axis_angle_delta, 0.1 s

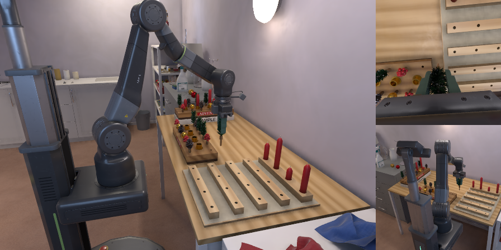R 517 77 175, 0 0 -100, 1 -100 0, 30. Base. Camera 163 -826 550, 20 92 -35, 97 -22 -1

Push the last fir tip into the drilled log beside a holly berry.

position: -1.5 4.2 -0.9; rotation: 0.95 0.30 0.05 0.4; gripper: 2.9
base: 0.0 0.0 0.0
